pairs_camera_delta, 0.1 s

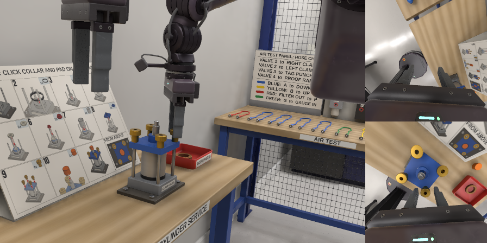R -17 20 910, -8 97 21, -21 -22 95, 40. L -122 -56 521, -8 97 21, -54 -22 81, 62. Base. Camera 358, 8 -97 -21

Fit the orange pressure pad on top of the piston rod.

R: position x=+1 y=-2 z=-1 rotation rx=+0.0 ry=-0.1 rz=+0.1 | L: position x=+0 y=+0 z=-1 rotation rx=+0.1 ry=+0.0 rz=+0.1 | base forward=+0 left=+0 turn_left=+0.0
